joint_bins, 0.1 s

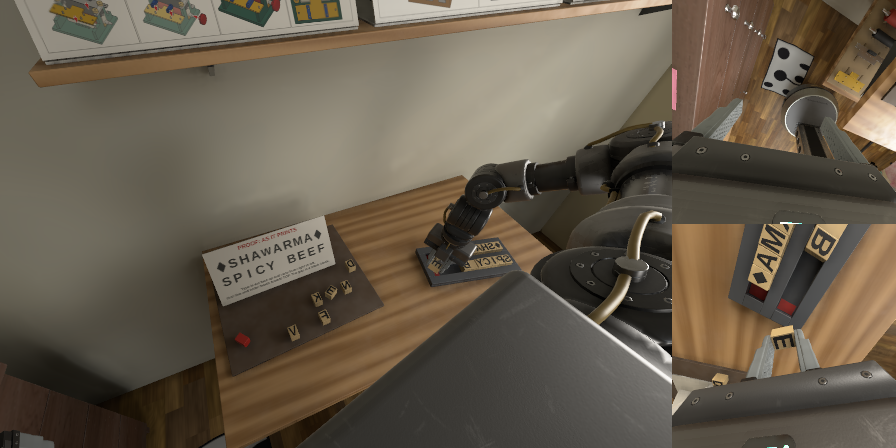R joints 68 84 -105 109 -50 -13 5, 332 -538 83, 9 3 -100, -96 -26 -10, 29. L joints -59 140 26 128 -42 -4 163, 399 345 204, 0 0 -100, 0 -100 0, 110. Torso joints 849. Base. Head -35 47. Camera 115 -45 744, 56 -39 -73, -57 -82 0

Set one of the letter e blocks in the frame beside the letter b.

124 134 128 124 137 129 147 48 128 128 128 128 128 128 128 255 128 128 128 128 128 128
